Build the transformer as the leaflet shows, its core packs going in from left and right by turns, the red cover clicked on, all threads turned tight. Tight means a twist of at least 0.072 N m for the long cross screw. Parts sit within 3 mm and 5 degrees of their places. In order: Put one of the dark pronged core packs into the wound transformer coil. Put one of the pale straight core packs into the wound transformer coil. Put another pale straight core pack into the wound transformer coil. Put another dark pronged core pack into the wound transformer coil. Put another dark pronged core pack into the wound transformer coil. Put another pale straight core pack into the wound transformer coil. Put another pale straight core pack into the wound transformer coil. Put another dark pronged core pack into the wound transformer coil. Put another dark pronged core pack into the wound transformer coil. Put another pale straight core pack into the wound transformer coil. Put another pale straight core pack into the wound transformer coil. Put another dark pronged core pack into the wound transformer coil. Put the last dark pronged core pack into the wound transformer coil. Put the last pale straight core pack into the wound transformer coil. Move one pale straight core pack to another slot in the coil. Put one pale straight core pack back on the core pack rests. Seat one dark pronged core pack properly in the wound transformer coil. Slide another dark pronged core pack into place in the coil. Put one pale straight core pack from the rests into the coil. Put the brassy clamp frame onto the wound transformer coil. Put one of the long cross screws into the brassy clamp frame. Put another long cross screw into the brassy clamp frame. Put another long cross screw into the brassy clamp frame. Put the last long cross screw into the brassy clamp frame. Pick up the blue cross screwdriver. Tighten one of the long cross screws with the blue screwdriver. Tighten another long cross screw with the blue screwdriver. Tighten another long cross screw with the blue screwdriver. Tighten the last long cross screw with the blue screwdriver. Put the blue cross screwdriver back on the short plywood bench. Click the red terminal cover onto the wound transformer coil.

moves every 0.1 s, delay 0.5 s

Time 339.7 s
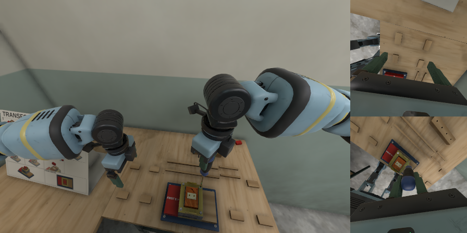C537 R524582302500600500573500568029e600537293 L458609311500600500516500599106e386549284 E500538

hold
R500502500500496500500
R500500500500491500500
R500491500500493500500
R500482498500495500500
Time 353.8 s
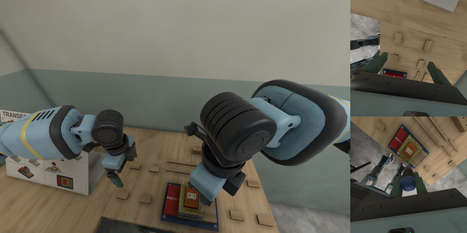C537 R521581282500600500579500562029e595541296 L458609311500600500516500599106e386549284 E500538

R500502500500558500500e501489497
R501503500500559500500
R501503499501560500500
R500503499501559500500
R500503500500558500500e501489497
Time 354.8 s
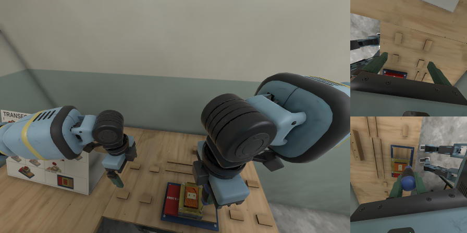C537 R522582282500600500505500400029e597530294 L458610311500600500516500599106e386550284 E500538

R500503500501559500500
R500503500501558500500e499488496
R500502500501554500500
R500498500501535500500
R500495500500509500500
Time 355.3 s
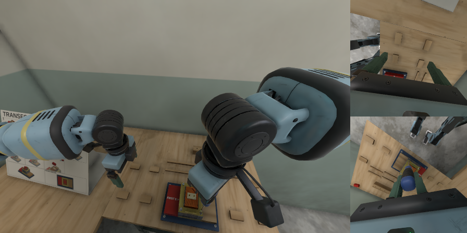C537 R521581282500600500414500449029e597523292 L458609311500600500516500599106e386549284 E500538

R500495501500478500500
R500498500500454500500e500508503
R500500500499444500500
R501500500499442500500
R500500501500442500500e500510503
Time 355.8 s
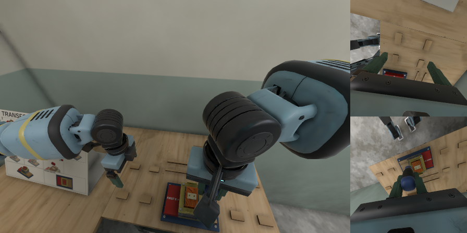C537 R521580281500600500405500530029e597517289 L458609311500600500516500599106e386549283 E500538

R500500500500442500500
R500499500500442500500
R500501500499442500500
R500500501499443500500e499510503
R500500501500443500500
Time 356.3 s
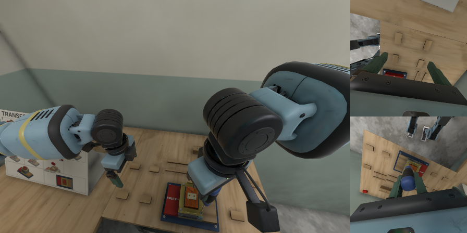C537 R522580282500600500416500445029e598522291 L458609311500600500516500599106e386549283 E500538

R500499500500443500500
R499499500500442500500
R500500500500443500500e498509502
R500501500499442500500
R500500500499442500500
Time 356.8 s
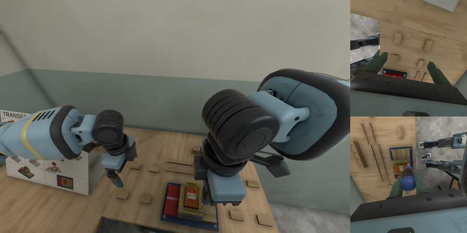C537 R522580282500600500509500400029e597529293 L458609311500600500516500599106e386549284 E500538

R499500500500442500500e498511503
R499500500500443500500
R500500500499442500500e498507501
R500499500499442500500
R500500500500442500500
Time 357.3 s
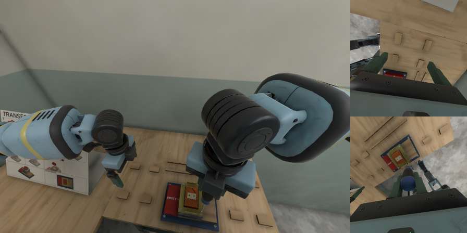C537 R521580282500600500593500463029e597535295 L458609311500600500516500599106e386549284 E500538

R499501499500441500500
R499500499499446501500e498508501
R500504500499467500500
R501507500500489500500e503499499
R500505500500498500500e503496499
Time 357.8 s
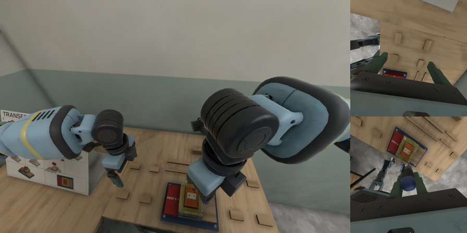C537 R521580282500600500576500565029e595540296 L458609311500600500516500599106e386549284 E500538

R500502500
hold
hold
R500502500500525500500
R500502500501549500500
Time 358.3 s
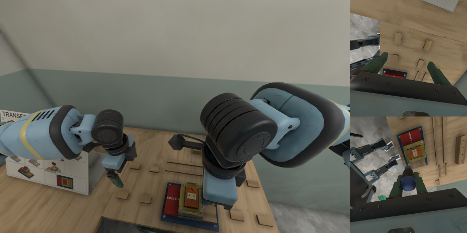C537 R521581282500600500523500597029e595544296 L458609311500600500516500599106e386549284 E500538

R500502500501557500500
R501502500500559500500e503491498
R501502501500559500500
R500502500500559500500
R500502500500558500500e502490498
R500503500501559500500
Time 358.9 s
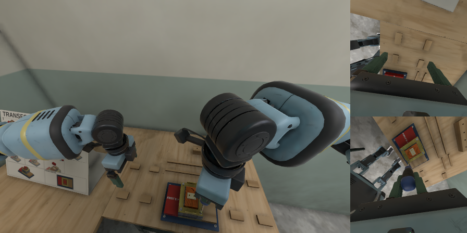C537 R521581282500600500555500584029e595542296 L458609311500600500516500599106e386549284 E500538

R500503500501560500500
R501503500500559500500
R501503500500559500500e503490497
R500503500500559500500
R500503499501558500500
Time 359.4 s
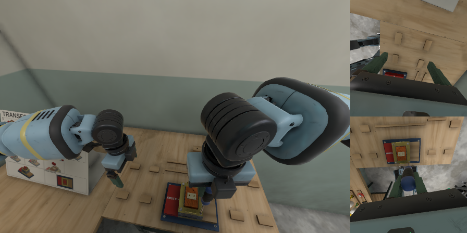C537 R521581282500600500600500491029e596536295 L458609311500600500516500599106e386549284 E500538

R500503499501559500500e501491498
R500503500500559500500
R500503500500559500500e501489497
R500503500501560500500
R500503500501559500500
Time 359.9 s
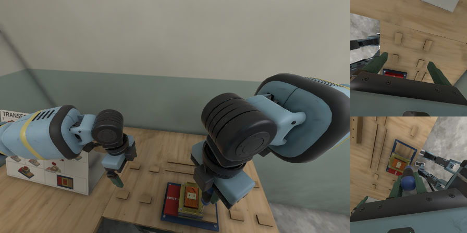C537 R522582282500600500537500407029e597531294 L458609311500600500516500599106e386549284 E500538

R500503500501559500500e500490497
R500503500501559500500
R500503500501559500500e499487496
R500502500501554500500
R500499500500535500500
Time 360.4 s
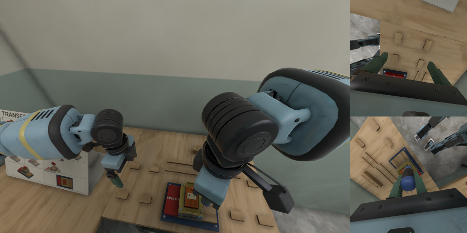C537 R521581282500600500435500424029e597525292 L458609311500600500516500599106e386549284 E500538

R500495501500509500500
R500495501500479500500
R500497500500455500500e500506502
R500500500499444500500
R501500500499442500500
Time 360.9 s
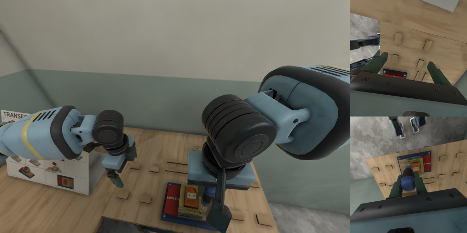C537 R521582282500600500402500520029e597519291 L458610312500600500516500599106e386550284 E500538

R501500500500443500500
R500500500500442500500e499509503
R500500500499443500500
R499500500499443500500
R500500501500442500500
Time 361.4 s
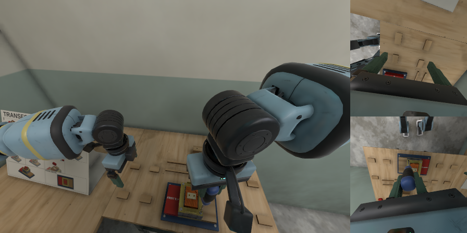C537 R521581282500600500403500475029e598522291 L458610312500600500516500599106e386549284 E500538

R500500501500442500500e499510503
R500500500500442500500
R500499500500442500500
R499500500499442500500e498511503
R499500500499442500500
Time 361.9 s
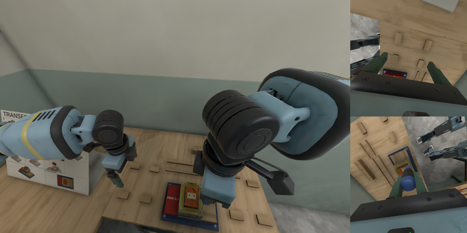C537 R522580282500600499477499403029e598528293 L458610311500600500516500599106e386549284 E500538

R499500500500442500500
R500500500500442500500e499509502
R500500500499442500500
R500500500499443500500
R499500500500442501500e498508501
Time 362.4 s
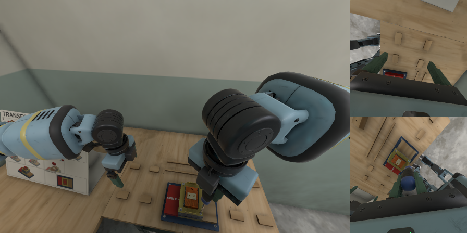C537 R522580282500600500576500434029e597534295 L458609311500600500516500599106e386549284 E500538

R500500499500442500500
R500500499500443500500
R500500500499447500500e498508501
R500504500499467500500e501504500
R500507500500488500500e502499499
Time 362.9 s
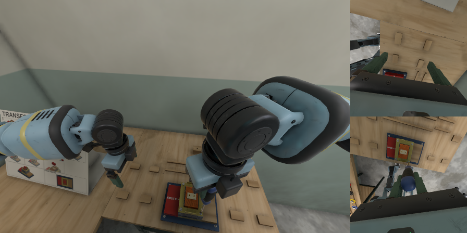C537 R521580282500600500593500537029e595540296 L458609311500600500516500599106e386549284 E500538

R500505500e502498499
R500502500500500500500e501497499
Re501500500
hold
R500502500500504500500
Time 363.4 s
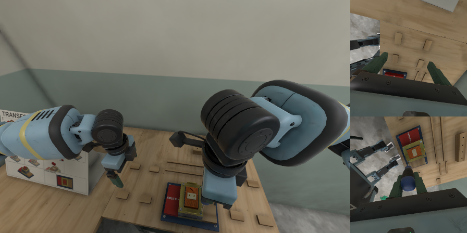C537 R521581282500600500525500597029e594544296 L458609311500600500516500599106e386549284 E500538

R500502500500524500500
R500502500500546500500
R500502501500557500500
R500502500500559500500e503491498
R501502500501559500500
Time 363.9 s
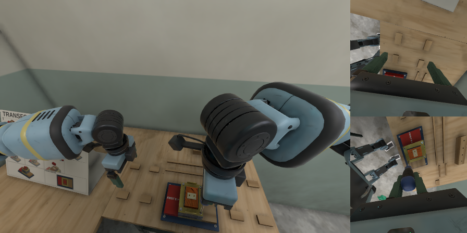C537 R521581282500600500523500597029e595543296 L458609311500600500516500599106e386549284 E500538

R501502500501559500500
R500503500500559500500e502492499
R500503500500559500500
R500503500500558500500
R500503500500559500500e502489497
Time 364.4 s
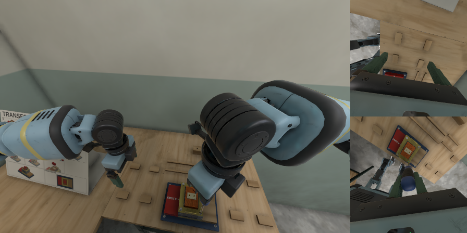C537 R521582282500600500585500553029e596540296 L458609311500600500516500599106e386549284 E500538

R500503500500559500500
R501503500500559500500
R500503500501559500500
R500503499501559500500e501491498
R500503500501559500500
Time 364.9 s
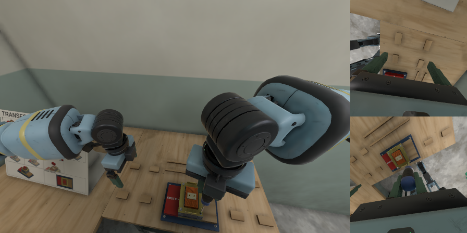C537 R521581282500600500586500449029e597535295 L458609311500600500516500599106e386549284 E500538

R500503500500559500500e502489497
R500503500500559500500
R500503500501559500500
R500503500501559500500
R500503500501559500500e500488497
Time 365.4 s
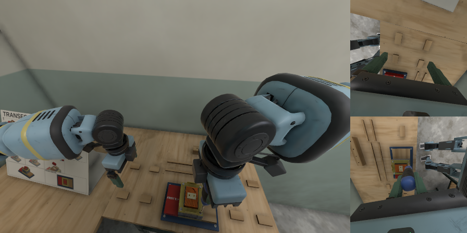C537 R521582282500600500494500400029e597530294 L458609311500600500516500599106e386549284 E500538

R500503500501558500500
R500502500501555500500
R500499500500535500500
R500495500500509500500e499492497
R500494500500478500500
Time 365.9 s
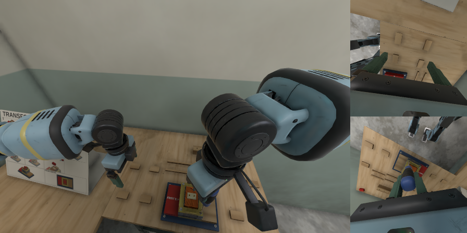C537 R521582282500600500409500459029e597524292 L458609311500600500516500599106e386549284 E500538

R500497500500454500500
R500500501500445500500
R501501501499443500500e500513504
R501500500499443500500
R500499500500442500500e500510503
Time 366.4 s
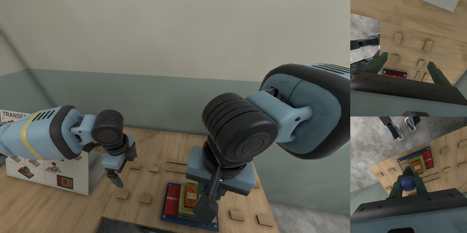C537 R521581282500600500404500529029e597518290 L458609311500600500516500599106e386549284 E500538

R500499500500442500500
R500500500499442500500
R500501500499443500500e499511503
R500500501500442500500
R499500500500441500500
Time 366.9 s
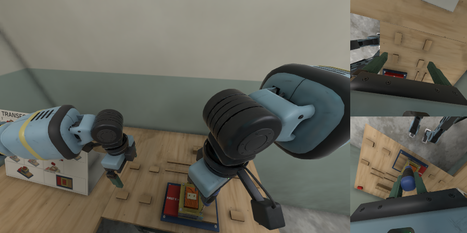C537 R522580282500600500423500437029e598524292 L458609311500600500516500599106e386549283 E500538

R499500500500442500500e498511503
R500500500500443500500
R500500500499442500500
R500500500499442500500e499509502
R500500500500442500500
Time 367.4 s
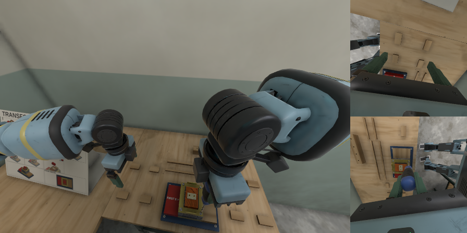C537 R522580282500600500520500402029e597531294 L458609311500600500516500599106e386549284 E500538

R499500500500442500500
R499500500499442500500e498510502
R500500500499442500500
R500500500500443500500
R499500499500442501500e498508501
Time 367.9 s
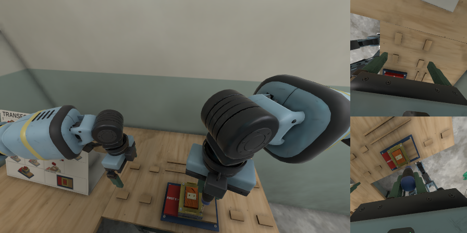C537 R521580282500600500596500472029e596537295 L458609311500600500516500599106e386549284 E500538

R500500499499446500500
R500504500499466500500e501503500
R500507500e503499499
R500505500500498500500e502498499
hold
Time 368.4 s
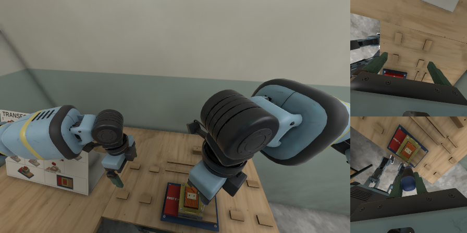C537 R521580282500600500569500573029e595542296 L458609311500600500516500599106e386549284 E500538

hold
hold
R501502500500525500500
R501502500501549500500
R500502500501558500500
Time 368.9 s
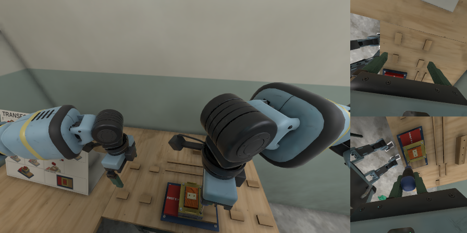C537 R521582282500600500523500597029e595543296 L458609311500600500516500599106e386549284 E500538

R500502501500558500500e502489498
R500502501500559500500
R500502500500559500500
R500502500500559500500
R501502500500558500500e502491498
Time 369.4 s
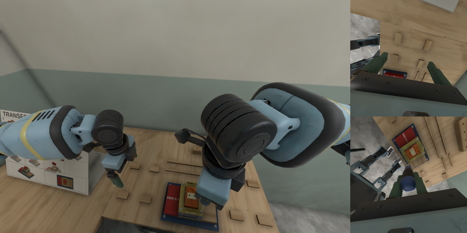C537 R521582282500600500556500583029e595542296 L458609311500600500516500599106e386549284 E500538

R501502499500559500500
R500503499500558500500
R500503499500558500500
R500503500500559500500e502491498
R500503500500559500500
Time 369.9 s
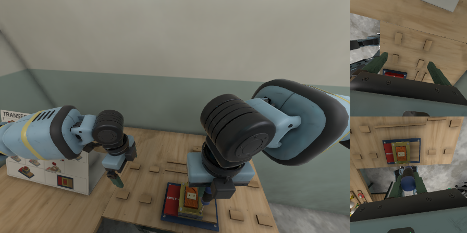C537 R521582282500600500599500490029e596538295 L458609311500600500516500599106e386549284 E500538

R500503500500559500500
R500503499501558500500e501488497
R500503499501559500500
R500503500501559500500
R500503500500558500500
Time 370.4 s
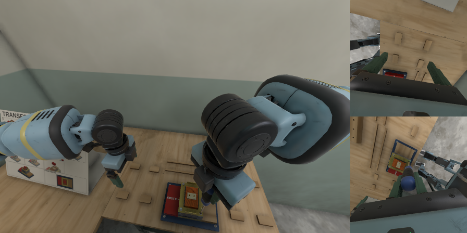C537 R522581282500600500537500407029e597532294 L458609311500600500516500599106e386549284 E500538

R500503500500559500500e501490497
R500503500501559500500
R500503500501559500500e500488497
R500502500501555500500
R500499500501535500500
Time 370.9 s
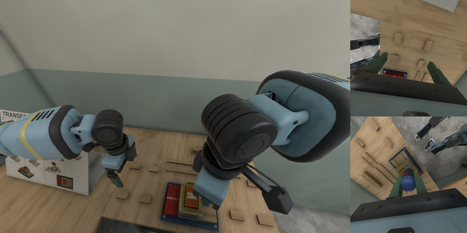C537 R522582282500600500435500424029e597526293 L458609311500600500516500599106e386549284 E500538

R500495501500508500500
R500494501500478500500
R500497500500455500500e500507502
R500500499500445500500
R500500500499443500500
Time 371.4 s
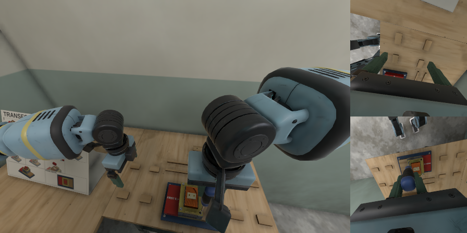C537 R521582282500600500402500521029e598521291 L458610312500600500516500599106e386549284 E500538

R500499501499442500500e500510503
R500500501500442500500
R500500500500442500500
R501501500500442500500
R500500501500442500500e499511503
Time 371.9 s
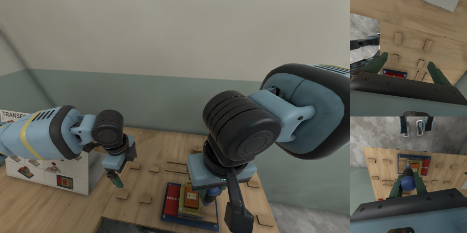C537 R521580282500600500406500465029e598524292 L458609311500600500516500599106e386549284 E500538

R500500500499442500500
R499500500499442500500e498507502
R500500500500442500500
R500500500500442500500
R500500500500442500500
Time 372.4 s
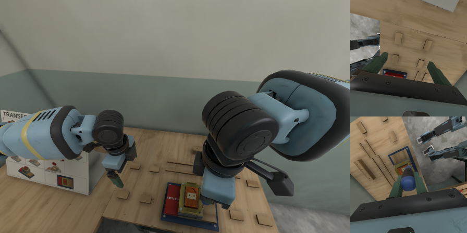C537 R522581282500600500477500403029e598530293 L458610311500600500516500599106e386549284 E500538

R499500500500443500500
R500500500499443500500e498509502
R500500500499442500500
R500500500500442500500
R499499500500442500500e497509502
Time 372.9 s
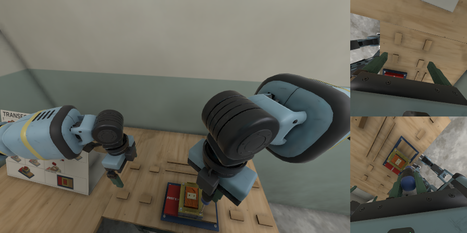C537 R522581282500600500583500444029e596536295 L458609311500600500516500599106e386549284 E500538

R499500499499442500500
R499500500499442500500e498507501
R500501500500447500500
R500504500500467501500e501502499
R500507499500487500500e503501500
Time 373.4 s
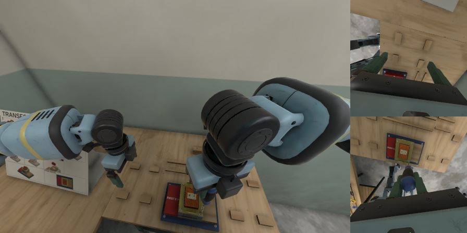C537 R521580282500600500593500537029e595541296 L458609311500600500516500599106e386549284 E500538

R500505500500498500500e502497499
Re501499500
hold
hold
R500502500500522500500e503489498
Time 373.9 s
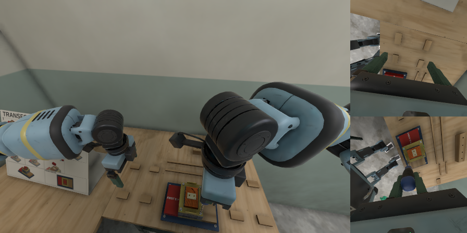C537 R521581282500600500525500597029e594544296 L458609311500600500516500599106e386549284 E500538

R501502500500545500500e505479496
R501502500500554500500
R500502500500554500500
R500502500500554499500e501490499
R500502500500554500500
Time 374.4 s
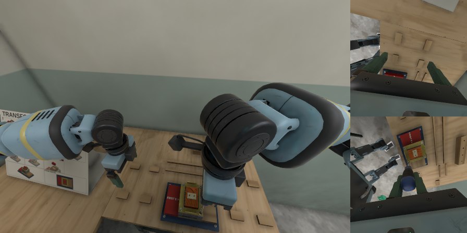C537 R521582282500600500523500597029e595543296 L458609311500600500516500599106e386549284 E500538

R501502500500555500500
R501502500500554500500e502493498
R500502500500554500500
R500502499500554500500e501491498
R500502499500553500500
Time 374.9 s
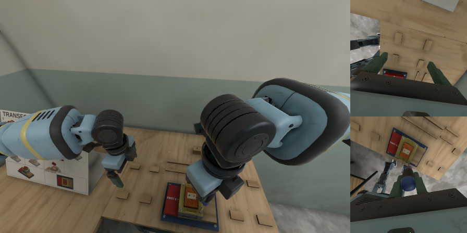C537 R521582282500600500592500540029e596536295 L458609311500600500516500599106e386549284 E500538

R500502499500553500500
R500502500500554500500e502489497
R500502500500554500500
R500503499501555500500
R500503499501550500500
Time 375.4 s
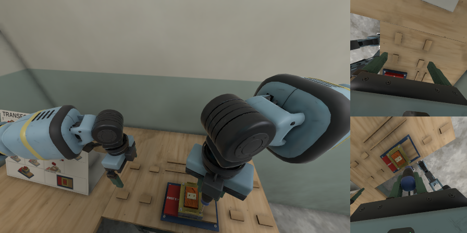C537 R522582282500600500582500443029e597531294 L458609311500600500516500599106e386549284 E500538

R500503500500529500500
R500502501
R500498500500502500500
R500495500500499500500
R500495500500480501500e501497498
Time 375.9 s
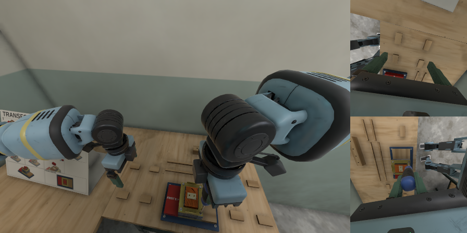C537 R522582282500600500496500400029e597525292 L458609311500600500516500599106e386549284 E500538

R500497500500458501500
R500499500500449500500
R500501501499447499500
R499500501500446500500
R499500500500447500500e498508503
